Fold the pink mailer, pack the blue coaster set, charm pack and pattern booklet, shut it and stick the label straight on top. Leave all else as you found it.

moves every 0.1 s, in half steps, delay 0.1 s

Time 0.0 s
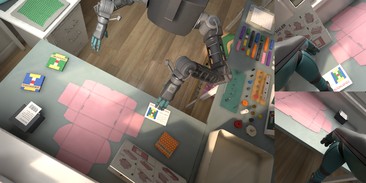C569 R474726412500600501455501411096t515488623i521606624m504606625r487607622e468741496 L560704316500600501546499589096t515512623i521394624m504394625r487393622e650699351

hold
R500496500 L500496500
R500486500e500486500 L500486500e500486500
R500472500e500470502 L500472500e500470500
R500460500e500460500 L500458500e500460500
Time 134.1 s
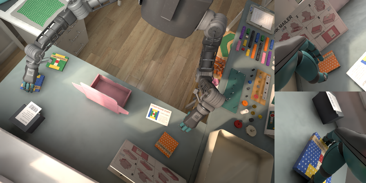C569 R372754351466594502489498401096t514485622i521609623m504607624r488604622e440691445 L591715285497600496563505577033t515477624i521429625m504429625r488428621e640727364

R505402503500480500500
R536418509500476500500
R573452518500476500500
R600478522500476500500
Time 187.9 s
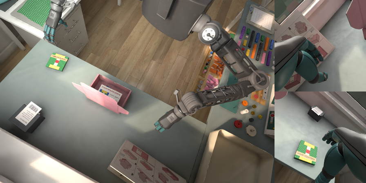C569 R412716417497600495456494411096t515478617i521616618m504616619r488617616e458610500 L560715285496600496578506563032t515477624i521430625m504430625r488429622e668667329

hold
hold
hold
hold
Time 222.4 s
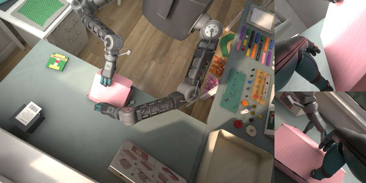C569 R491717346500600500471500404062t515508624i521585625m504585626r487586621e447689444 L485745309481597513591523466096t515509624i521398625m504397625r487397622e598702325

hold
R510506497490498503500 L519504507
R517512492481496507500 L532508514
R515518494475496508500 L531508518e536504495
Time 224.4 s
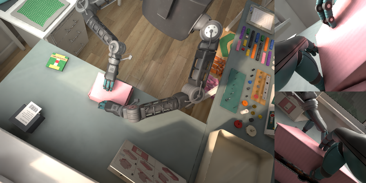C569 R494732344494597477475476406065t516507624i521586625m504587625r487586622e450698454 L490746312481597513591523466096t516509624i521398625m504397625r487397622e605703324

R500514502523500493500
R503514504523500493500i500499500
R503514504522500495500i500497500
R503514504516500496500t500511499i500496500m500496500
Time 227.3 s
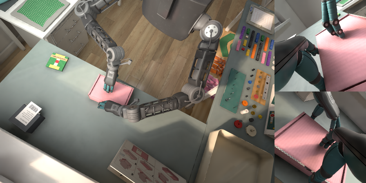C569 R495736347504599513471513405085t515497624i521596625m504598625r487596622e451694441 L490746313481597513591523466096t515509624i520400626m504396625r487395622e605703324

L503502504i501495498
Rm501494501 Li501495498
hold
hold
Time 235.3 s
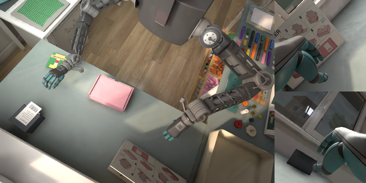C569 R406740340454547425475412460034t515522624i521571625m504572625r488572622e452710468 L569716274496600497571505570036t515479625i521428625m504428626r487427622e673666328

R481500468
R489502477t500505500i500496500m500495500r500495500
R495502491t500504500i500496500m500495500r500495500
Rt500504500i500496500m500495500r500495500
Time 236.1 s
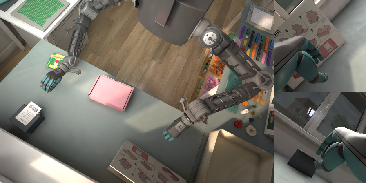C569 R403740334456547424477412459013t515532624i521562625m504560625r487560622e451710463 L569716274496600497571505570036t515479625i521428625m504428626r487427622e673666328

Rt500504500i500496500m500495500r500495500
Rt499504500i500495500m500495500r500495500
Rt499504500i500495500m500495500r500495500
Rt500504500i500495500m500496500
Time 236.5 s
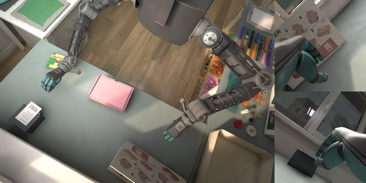C569 R403740334456547424477412459003t515537624i521556625m504553625r487553622e451710463 L569716274496600497571505570036t515479625i521428625m504428626r487427622e673666328

Rt500505500i500495500
Rt500501500i500499500
Rt501506498i499496498m500498499
Rt501511496i499493497m500497498
Rt502514495i499491497m500496498
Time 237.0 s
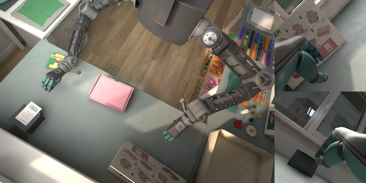C569 R403740334456547424477412459000t515542624i521552625m504550625r487551622e451710463 L569716274496600497571505570036t515479625i521428625m504428626r487427622e673666328

Rt501505498i500496499m500499499
Rt501502499i500497499m501500500
R500494500i500498499
R500488500
R500476500t500503499
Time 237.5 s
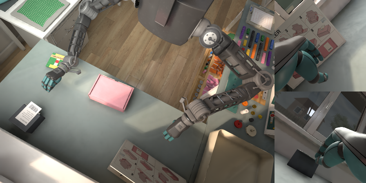C569 R403739334456547424477412459000t515542624i521552625m505550625r487551622e451710463 L569716274496600497571505570036t515479625i521428625m504428626r487427622e673666328

R500466498
R498456498
R500448498
R500438500t501504499i500497499
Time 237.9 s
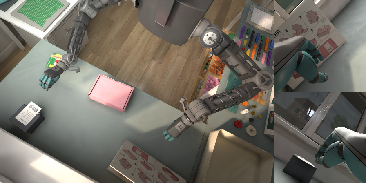C569 R403731334456547424477412459000t515542624i521552625m505550625r487551622e450709465 L569716274496600497571505570036t515479625i521428625m504428626r487427622e673666328

R507434503
R529438506
R556444510e490478528
R572454512t500503499e490476530
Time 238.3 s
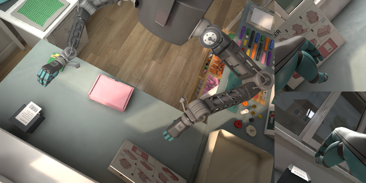C569 R407717335456547424477412459000t515542624i521552625m505550625r487551622e449706469 L569716274496600497571505570036t515479625i521428625m504428626r487427622e673666328

R579462513e495482525
R583470513e499490520
R585478512e502496514
R586484510e507504509
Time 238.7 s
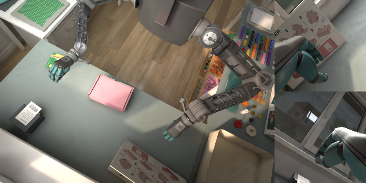C569 R424710338456547424477412459000t515542624i521552625m505550625r487551622e447702475 L569716274496600497571505570036t515479625i521428625m504428626r487427622e673666328

R580486509e509508507
R549494507
hold
R500500500
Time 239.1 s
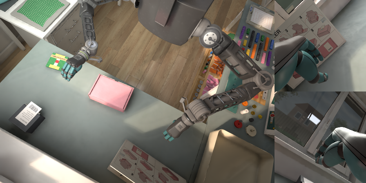C569 R438707340456547424477412459000t515542624i521552625m505550625r487551622e449703476 L569716274496600497571505570036t515479625i521428625m504428626r487427622e673666328

hold
R496502499
R473516492t500498500i500503500m499505500r500505500
R445530486500502500500t500488501i500510501m499511501r500510500
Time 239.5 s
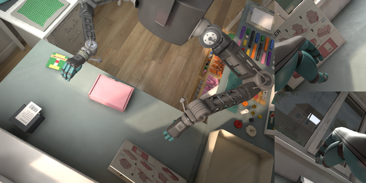C569 R437708339456547424477412459000t515542624i521552625m505550625r487551622e449703476 L569716274496600497571505570036t515479625i521428625m504428626r487427622e673666328

R435536481t500481501i500515501m500520501r500521501
R437538481500502500500i500516500r500516500
R439540480m500510500e505516475
R438542478500502500500r500503499e504516469
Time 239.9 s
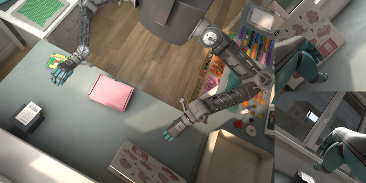C569 R423716335455547424476412459030t515524625i521568626m504569626r487570622e450706473 L569716274496600497571505570036t515479625i521428625m504428626r487427622e673666328

R440542474e505518463
R443544472500502500500e506520459
R445546471500504500500e506518455
R445546471
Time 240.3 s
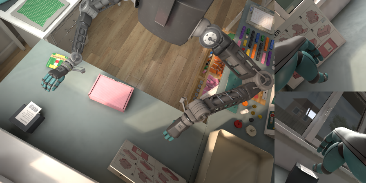C569 R410726329454547425476412460034t515523625i522571625m504571626r487572621e451710465 L569716274496600497571505570036t515479625i521428625m504428626r487427622e673666328

R449548469500502500500
R453546468500504498500
R466538475
R479524483500502500500
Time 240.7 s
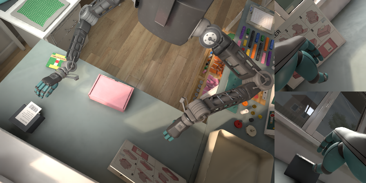C569 R399736323452547426474412461034t515523625i522571625m504571626r487572621e452712453 L569716274496600496571505570036t515479625i521428625m504428626r487427622e673666328

R489512493
hold
hold
hold
R484506472
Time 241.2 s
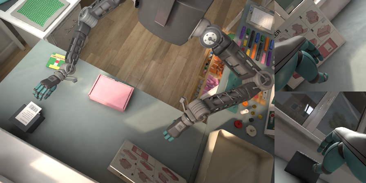C569 R398738321452547426474412461034t515523625i522571625m504571626r487572621e452712449 L569716274496600497571505570036t515479625i521428625m504428626r487427622e673666328

R466512446
R464506443
R472504458t500507500i499495500m500494500r500495500
R482504474
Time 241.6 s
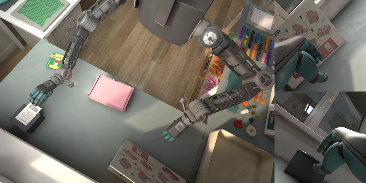C569 R392739312452546426475411461034t515523625i522571625m504571626r487572621e451710437 L569716274496600496571505570036t515479625i521428625m504428626r487427622e673666328

R490502483t500507500i500494500m500494500r500495500
R493500491t500506500i500494500m500494500r500495500
R497502496t500506500i500494500m500494500r500495500
Rt500506500i500494500m500494500r500495500
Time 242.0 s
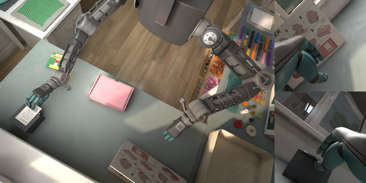C569 R389740308452547426475412461018t515531625i521564626m504564626r487566621e451708431 L569716274496600497571505570036t515479625i521428625m504428626r487427622e673666328

R500500500t500506500i500494500m500494500r500495500
Rt500506500i500494500m500494500r500495500
Rt500506499i500494499m500494499r500495500
Rt500505499i500494499m500497499r500495500
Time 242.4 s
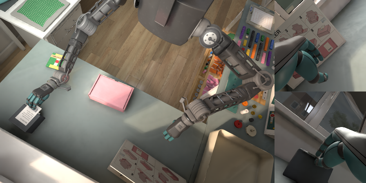C569 R389740308452547426475412461003t515538625i521557626m504556626r487559622e451708430 L569716274496600497571505570036t515479625i521428625m504428626r487427622e673666328

Rt500506498i500497499r500491500
Rt501510497i500495498m501496498r500493500
Rt501515494i499492496m501494497
Rr501496498
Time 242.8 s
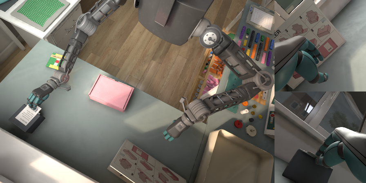C569 R389740308452547426475412461000t515540625i521554625m504555626r487552623e451708430 L569716274496600497571505570036t515479625i521428625m504428626r487427622e673666328

hold
Ri500493498
hold
hold
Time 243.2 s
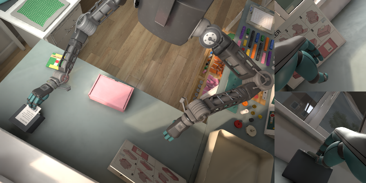C569 R389740308452546426475411461000t515542624i521554625m504554625r487552622e451708430 L569716274496600497571505570036t515479625i521428625m504428626r487427622e673666328

R503500504
R503496504
R503484504
R503470504
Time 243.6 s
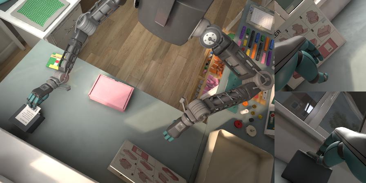C569 R389739308452547426475412461000t515542624i521554625m504554625r487552622e451708431 L569716274496600497571505570036t515479625i521428625m504428626r487427622e673666328

R500456502
R498446498
R498436498
R506434501
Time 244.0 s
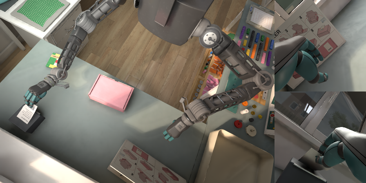C569 R389729308452547426474412461000t515543624i521554625m504553625r488549621e450708435 L569716274496600497571505570036t515479625i521428625m504428626r487427622e673666328

R529438506t501512496i499492497
R555444506
R574454508
R580460507
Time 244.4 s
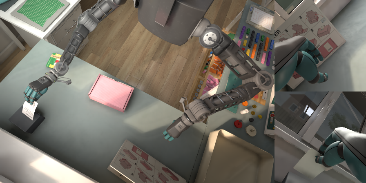C569 R397715309452547426474412461000t515543624i521554625m504553625r488549621e452711440 L569716274496600497571505570036t515479625i521428625m504428626r487427622e673666328

R580470507
R584476506e497498523
R586484506e501502518
R580486507e506508511
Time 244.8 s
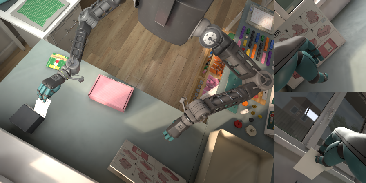C569 R415709311452547426474412461000t515543624i521554625m504554625r488549621e452712446 L569716274496600497571505570036t515479625i521428625m504428626r487427622e673666328

R551494503
hold
hold
R498498500
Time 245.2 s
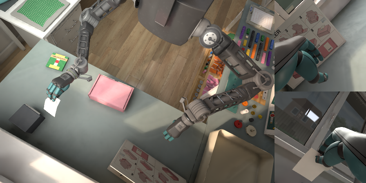C569 R424708311452547426474412461000t515543624i521554625m504554625r488549621e453713447 L569716274496600497571505570036t515479625i521428625m504428626r487427622e673666328

R507498505
R537498531500498500500
R567496557500494500500
R583496571500492500500e500492571
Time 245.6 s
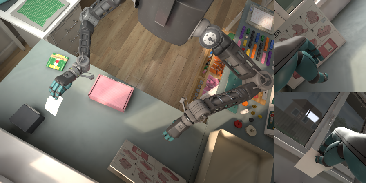C569 R429707316453547425475412461000t515543624i521554625m504554625r488549621e453714450 L569716274496600497571505570036t515479625i521428625m504428626r487427622e673666328

R585496571500494500500e500488569
R586496569500494500500
R588498566500492502500t502511496i499491496
R590498564500492502500
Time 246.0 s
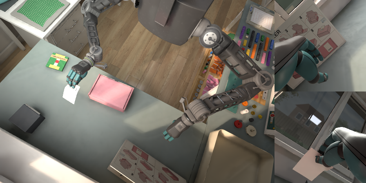C569 R448706331457547423477412459000t515543624i521554625m504554625r488549621e454712465 L569716274496600497571505570036t515479625i521428625m504428626r487427622e673666328

R593498559500494500500e512496545
R598500551500494500500e515504532
R600500538500492500500
R604504509500492500500
